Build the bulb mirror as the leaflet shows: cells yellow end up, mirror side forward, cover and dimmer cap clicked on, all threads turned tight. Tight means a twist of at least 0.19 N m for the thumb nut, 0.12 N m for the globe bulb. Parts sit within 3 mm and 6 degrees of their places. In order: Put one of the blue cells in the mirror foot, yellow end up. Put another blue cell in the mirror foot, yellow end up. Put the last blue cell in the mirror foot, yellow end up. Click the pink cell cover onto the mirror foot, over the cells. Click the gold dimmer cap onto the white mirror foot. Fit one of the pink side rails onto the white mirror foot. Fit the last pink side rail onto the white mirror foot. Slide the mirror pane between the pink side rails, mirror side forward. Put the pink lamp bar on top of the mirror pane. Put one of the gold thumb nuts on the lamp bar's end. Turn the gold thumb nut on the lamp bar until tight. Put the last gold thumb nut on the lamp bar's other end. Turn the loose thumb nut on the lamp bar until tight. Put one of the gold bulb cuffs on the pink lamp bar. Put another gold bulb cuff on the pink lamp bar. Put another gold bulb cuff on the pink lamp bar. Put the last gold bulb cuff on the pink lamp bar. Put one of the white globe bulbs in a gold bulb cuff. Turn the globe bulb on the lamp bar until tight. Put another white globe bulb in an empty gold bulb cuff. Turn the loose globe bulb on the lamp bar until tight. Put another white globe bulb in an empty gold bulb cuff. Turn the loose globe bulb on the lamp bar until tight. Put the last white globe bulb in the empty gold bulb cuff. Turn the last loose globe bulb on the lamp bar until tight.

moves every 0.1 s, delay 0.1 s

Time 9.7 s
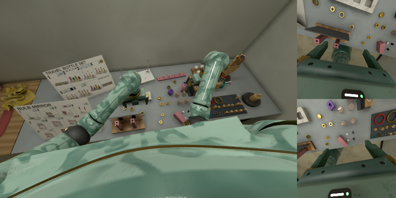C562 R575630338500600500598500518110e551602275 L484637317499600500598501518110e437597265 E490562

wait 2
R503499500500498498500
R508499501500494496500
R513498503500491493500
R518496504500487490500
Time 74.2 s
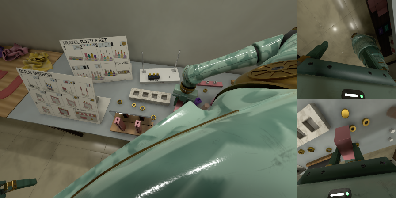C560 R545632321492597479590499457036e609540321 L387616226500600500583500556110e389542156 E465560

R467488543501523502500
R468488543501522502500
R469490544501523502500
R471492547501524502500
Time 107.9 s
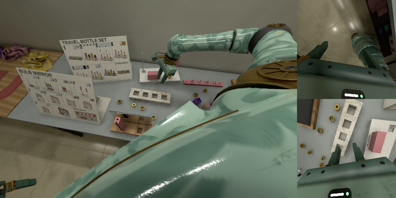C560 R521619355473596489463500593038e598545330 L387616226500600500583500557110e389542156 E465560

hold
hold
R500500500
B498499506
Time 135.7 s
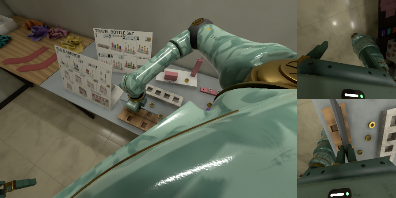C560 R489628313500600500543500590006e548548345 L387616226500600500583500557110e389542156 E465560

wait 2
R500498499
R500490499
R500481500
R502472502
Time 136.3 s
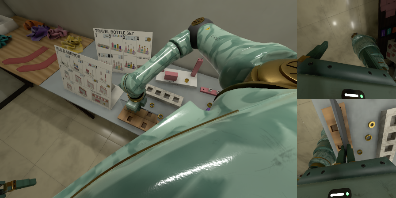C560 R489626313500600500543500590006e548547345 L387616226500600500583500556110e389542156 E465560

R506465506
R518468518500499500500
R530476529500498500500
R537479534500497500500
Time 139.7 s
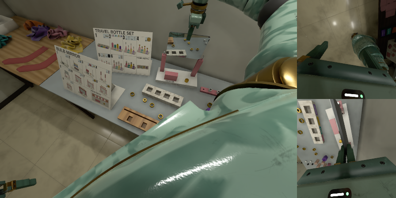C560 R561584401500600500523500597006e592527336 L387616226500600500583500556110e389542155 E465560

R500504499501500500500
R500504500
R500504499
R500502499
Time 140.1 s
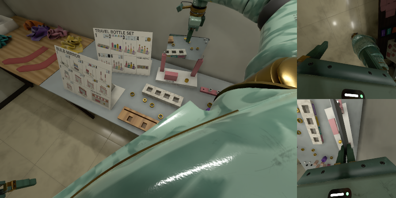C560 R561586401500600501523499597006e593528336 L387616226500600500583500556110e389542156 E465560

hold
hold
R500500500
R500509500
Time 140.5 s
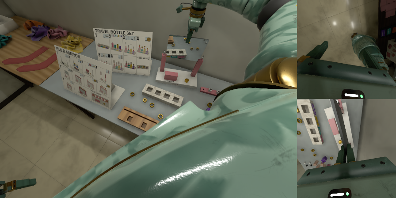C560 R561587401500600501523499597006e593528335 L387616226500600500583500556110e389542156 E465560

R500519500
R500527499
R500532499
R500534499
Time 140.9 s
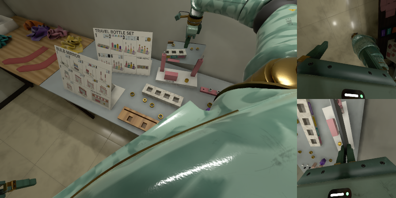C560 R561597401500600501523499597006e592531336 L387616226500600500583500556110e389542155 E465560

R500534499
R500534499
R500533499
R501526499
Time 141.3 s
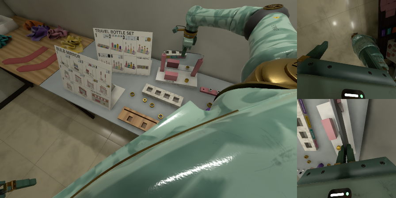C560 R561613401500600501523500597006e590536337 L387616226500600500583500556110e389542155 E465560

R500518499
R500511499
R500507499
hold
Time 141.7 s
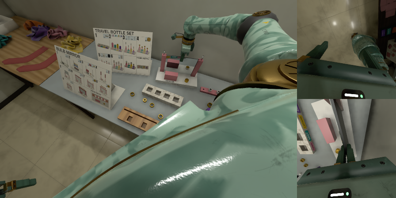C560 R561621401500600501523499597006e587540338 L387616226500600500583500557110e389542155 E465560

hold
hold
R500499500
hold
hold
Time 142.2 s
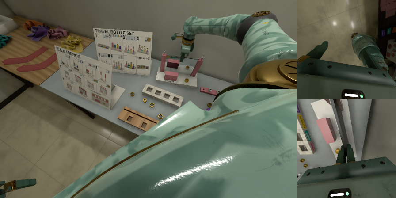C560 R561621401500600501523499597006e587540338 L387616226500600500583500557110e389542156 E465560

hold
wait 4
R500499500500500500540
R500499500500500500540
R500500499500500500540
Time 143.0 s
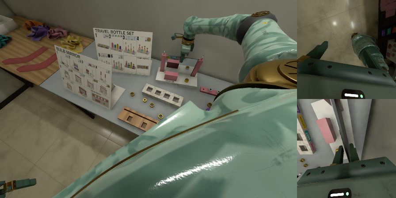C560 R561621401500600500523500597035e587541338 L387616226500600500583500556110e389542156 E465560

hold
R501500500
hold
R500498500
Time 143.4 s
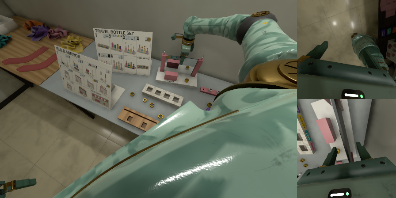C560 R561621401500600500523500597060e587541338 L387616226500600500583500556110e389542156 E465560

R500491499
R500482499
R500474500
R502472495
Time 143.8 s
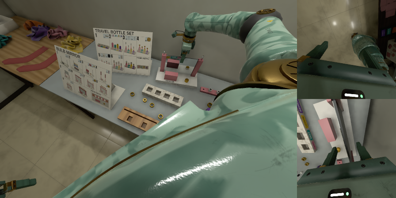C560 R561616401500600501523499597060e588539338 L387616226500600500583500557110e389542156 E465560

R511479479499501498500
R521488463498501497500
R528497455498502497500
R532505456498502497500
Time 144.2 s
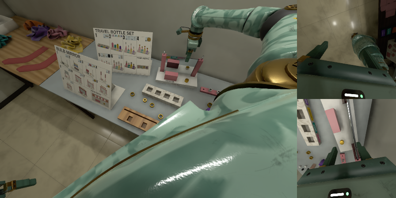C560 R567608390503600500524499597060e598535332 L387616226500600500583500556110e389542156 E465560

R537514462497502496500
R540521469497502495500
R543525475498502495500
R544526478498502496500
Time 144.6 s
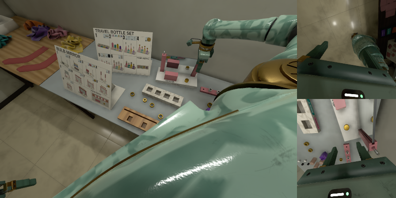C560 R583615375510599497527500596060e611533320 L387616226500600500583500556110e389542156 E465560

R544526479498502496500
R544526480499502496500
R545527481499502496500
R544527481499502496500
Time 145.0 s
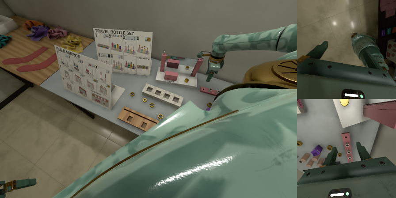C560 R602627366516599494530501595060e616532314 L387616226500600500583500556110e389542156 E465560

R544526480499502496500
R543525480499502496500
R540523482499502496500
R535520484499502496500
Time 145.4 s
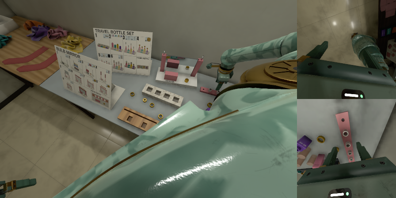C560 R621639358521597492533501594060e617533313 L387616226500600500583500556110e389542156 E465560

R526515489
R517510493500500498500
R508504496
hold
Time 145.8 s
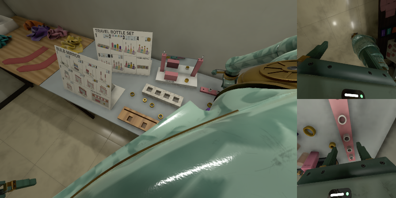C560 R631645353525596491535500594060e616534314 L387616226500600500583500557110e389542156 E465560

hold
hold
hold
R504508501500501500500
R507515502500502500500
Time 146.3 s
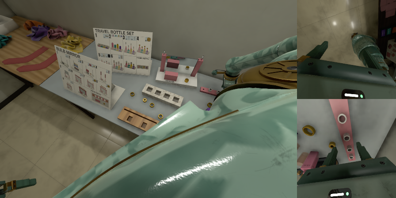C560 R631645353525596491535500594060e616534314 L387616226500600500583500556110e389542156 E465560

R506519501
R505518500
R505517499501500500500
R505515498
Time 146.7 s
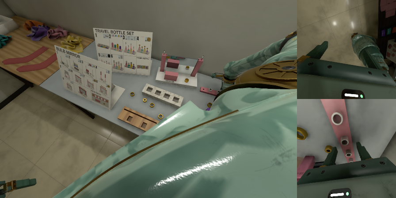C560 R634653353524597490536500593060e611540319 L387616226500600500583500556110e389542156 E465560

R503511498
R502506499
R501502500
hold
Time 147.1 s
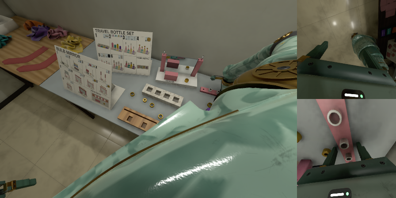C560 R635658353524597491536500593060e609544321 L387616226500600500583500557110e389542156 E465560

hold
R500500500500500500460
R500500500500500500460
R500500500500500500460
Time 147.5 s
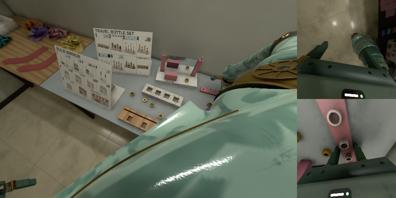C560 R635658353524597491536500593040e609544321 L387616226500600500583500557110e389542156 E465560

R500500500500500500490
R500500499500500500490
R500500499500500500490
R500498500
R500488500
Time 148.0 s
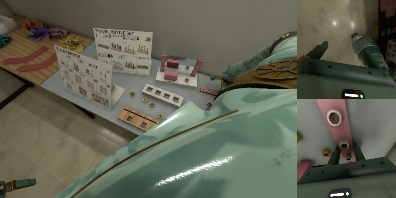C560 R635658353524597491536500593040e609544321 L387616226500600500583500556110e389542156 E465560

R498477501
R487468508500500501500
R475462516500499501500
R468461521500498500500
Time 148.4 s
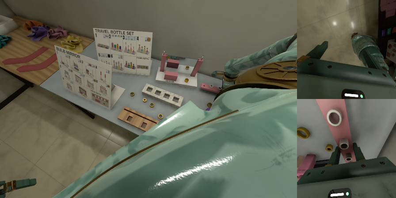C560 R632647355524597491536500593040e613538317 L387616226500600500583500556110e389542156 E465560

R465462523500498500500
R464463523500498500500
R464463523
R464463523499498500500
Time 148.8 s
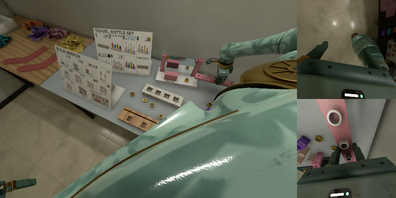C560 R617630365525597492533499594040e616533314 L387616226500600500583500556110e389542156 E465560

R464464523499498501500
R464463523500498501500
R464463523500498500500
R464463523500498500500
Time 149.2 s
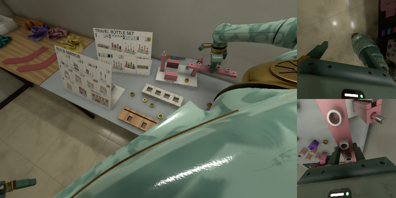C560 R602614375524597492530500595040e614532316 L387616226500600500583500556110e389542156 E465560

R464464523500498500500
R463467524500497500500
R461472525500497500500e474500526
R458483527500498500500
